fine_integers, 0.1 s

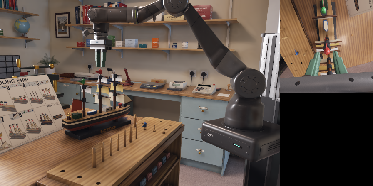R 467 -528 331, 3 1 -100, 29 -96 0, 28. Base. Camera 928 543 403, -54 -82 -18, -84 54 3
46699,-52829,33113,-30985,-4587,-486,2805,0,0,0

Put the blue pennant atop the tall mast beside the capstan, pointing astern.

44747,-50736,34673,-30992,-4936,-410,3105,-22,-8,0
